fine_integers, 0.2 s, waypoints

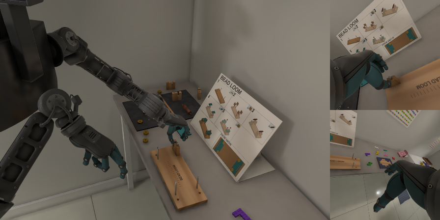R 433 -155 298, 0 0 -100, 100 0 0, 96, tips 15 -12 123, 24 105 124, 6 106 125, -10 40 66. L 528 253 103, 2 2 -100, -71 -71 -3, 34, tips 15 -22 124, 24 -72 125, 7 -71 125, -10 -40 66. Base. Camera 772 -625 866, -27 78 -56, 94 33 0
43263,-15451,29757,-22206,-22222,0,9600,1503,-1229,12298,2369,10537,12435,606,10630,12534,-1020,4001,6639,52797,25307,10252,-28730,11928,-141,3398,1509,-2246,12424,2375,-7163,12522,668,-7126,12493,-980,-3983,6627,0,0,0

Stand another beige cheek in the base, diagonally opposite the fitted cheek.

43248,-15463,29759,-22207,-22221,5,9600,1492,-1200,12307,2312,10562,12425,593,10631,12533,-1020,4001,6628,52792,25308,13951,-28740,11926,-94,3445,1539,-2212,12427,2346,-7230,12514,665,-7155,12487,-981,-3975,6626,-2,-11,-3
